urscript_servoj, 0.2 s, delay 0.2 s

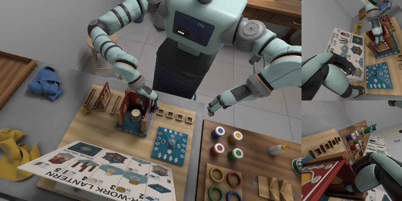R joints 78 41 -53 96 109 -71 -29, 527 14 945, 35 14 -93, -28 96 3, 16, tips 13 25 105, 18 53 106, 3 54 105. L joints 76 83 -32 113 127 -92 40, 484 234 1104, 0 0 -100, -77 64 0, 39, tips 12 -14 105, 18 -65 106, 3 -65 106. Torso joints 195. Base. Camera 807 140 1543, -46 -20 -87, -50 86 7
servoj([1.3621, 0.7194, -0.9187, 1.6796, 1.9046, -1.2392, -0.5120]) # right
rq_move(204) # right
set_thumb([0.013, 0.025, 0.105]) # right
set_index([0.018, 0.053, 0.106]) # right
set_middle([0.003, 0.054, 0.105]) # right
servoj([1.3343, 1.4553, -0.5638, 1.9734, 2.2136, -1.6076, 0.6971]) # left
rq_move(132) # left
set_thumb([0.012, -0.014, 0.105]) # left
set_index([0.018, -0.065, 0.106]) # left
set_middle([0.003, -0.065, 0.106]) # left
set_torso([0.195])
set_base([0.000, 0.000, 0.0000])

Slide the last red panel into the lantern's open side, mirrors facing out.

servoj([1.4315, 0.7414, -0.9022, 1.6783, 1.9768, -1.2859, -0.4727]) # right
rq_move(205) # right
set_middle([0.003, 0.053, 0.105]) # right
set_thumb([0.012, -0.013, 0.105]) # left
set_base([0.000, 0.000, -0.0001])
